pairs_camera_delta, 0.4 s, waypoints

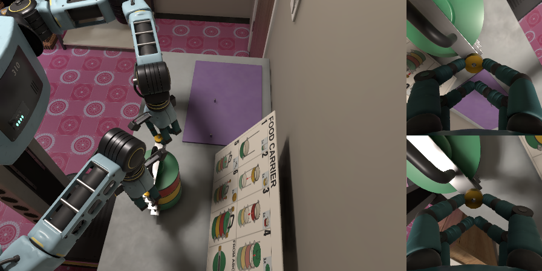R -154 149 765, 0 55 83, 68 61 -41, 21, tips 18 -19 130, 19 18 131, -19 7 127, -19 -7 127. L -111 -6 866, 0 55 84, -68 -61 40, 20, tips 19 18 130, 19 -19 130, -19 -6 126, -19 7 127. Base. Camera 916, 0 -55 -83

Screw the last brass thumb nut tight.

R: position x=-1 y=-1 z=+1 rotation rx=+0.0 ry=+2.7 rz=+4.2 grip=-15 thumb thumb_x=+0 thumb_y=+14 thumb_z=-5 index index_x=+0 index_y=-21 index_z=-9 middle middle_x=+0 middle_y=-9 middle_z=-4 ring ring_x=+0 ring_y=+9 ring_z=-4 | L: position x=+1 y=+2 z=+0 rotation rx=+0.1 ry=+2.8 rz=+4.7 grip=-15 thumb thumb_x=+0 thumb_y=-9 thumb_z=-3 index index_x=+0 index_y=+14 index_z=-5 middle middle_x=+0 middle_y=+2 middle_z=-1 ring ring_x=+0 ring_y=-2 ring_z=-1 | base forward=+0 left=+0 turn_left=+0.0
